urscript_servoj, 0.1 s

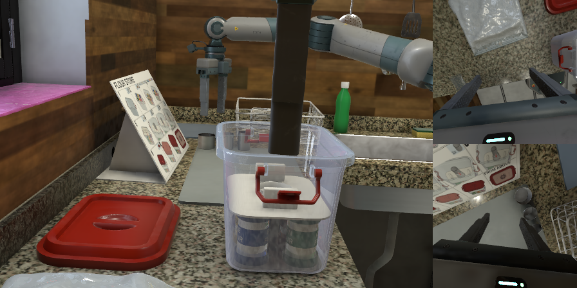R joints 108 48 -110 65 -76 89 -138, 704 -480 152, 0 1 -100, -46 -89 0, 80. L joints 148 72 -125 95 -72 109 -159, 481 555 310, 0 0 -100, 0 -100 0, 128. Torso joints 628. Base. Camera 485 1005 392, 13 -96 -23, -99 -14 4
servoj([1.8906, 0.8400, -1.9260, 1.1379, -1.3245, 1.5567, -2.4083]) # right
rq_move(96) # right
servoj([2.5789, 1.2505, -2.1777, 1.6525, -1.2530, 1.9066, -2.7770]) # left
rq_move(0) # left
set_torso([0.628])
set_base([0.000, 0.000, 0.0000])

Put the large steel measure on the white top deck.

servoj([1.8221, 0.8082, -1.9210, 0.9103, -1.3362, 1.5417, -2.5368]) # right
set_base([0.000, 0.000, 0.0002])
